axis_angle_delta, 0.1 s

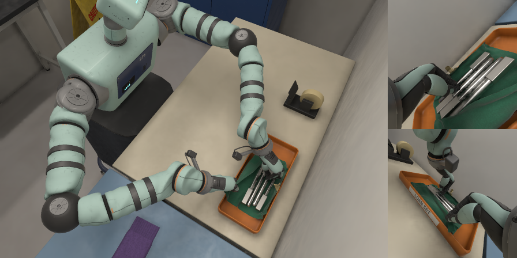R 584 -143 58, 13 34 -93, 91 32 25, 0, tips 9 40 104, 15 39 104, 1 43 108. L 675 -43 30, 5 -7 -100, -100 6 -5, 0, tips 11 -42 103, 18 -39 104, 4 -45 105. Base. Camera 654 -457 883, -28 44 -85, 85 52 -1

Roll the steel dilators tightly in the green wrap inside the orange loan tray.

right position: 0.0 0.0 0.0; rotation: 0.61 0.09 0.78 1.0; thumb: 0.5 1.3 -0.5; index: 0.1 -0.9 -0.4; middle: 0.3 -0.9 -0.5
left position: 0.0 0.0 0.1; rotation: -0.22 0.92 0.33 0.1; thumb: 0.3 -0.7 -0.3; index: -0.1 0.4 -0.2; middle: 0.0 0.2 -0.1
base: 0.0 0.0 0.0
